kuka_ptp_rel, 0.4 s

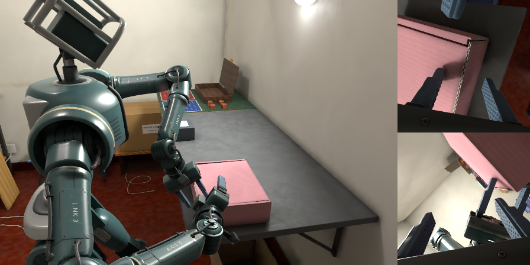R joints 8 70 -32 115 -24 37 -161, 393 -167 157, 30 95 -12, -51 5 -86, 88. L joints 100 -6 -118 110 61 -72 31, 364 -77 75, 47 -5 -88, -88 7 -48, 57. Torso joints 391. Base. Camera 202 -875 666, 19 90 -40, 98 -21 0

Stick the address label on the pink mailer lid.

R: PTP_REL {A1 -0.12, A2 -0.07, A3 0.01, A4 -0.07, A5 0.01, A6 0.04, A7 -0.17}
L: PTP_REL {A1 2.80, A2 0.98, A3 2.17, A4 1.52, A5 2.92, A6 -0.68, A7 -1.06}
L: GRIP(53.4)
SET_torso({t1 1.0})
